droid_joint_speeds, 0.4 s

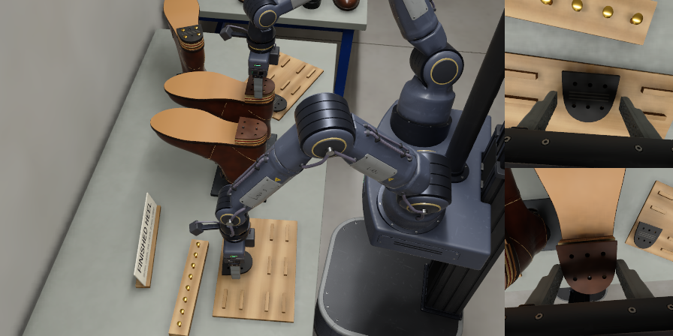R joints -19 37 11 83 -26 73 31, 490 -49 250, 1 0 -100, 13 -99 0, 70. L joints 9 39 -17 102 -15 33 5, 440 348 37, 0 0 -100, 24 -97 0, 82. Torso joints 478. Base. Camera 211 971 1189, 18 -61 -77, -96 -27 -1

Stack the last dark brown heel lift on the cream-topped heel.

[0.01, 0.02, -0.01, 0.04, -0.01, -0.05, 0.01, 0.45, 0.02, 0.05, 0.00, -0.01, 0.00, -0.05, 0.00, 0.25, 0.000, 0.000, 0.000, 0.000]
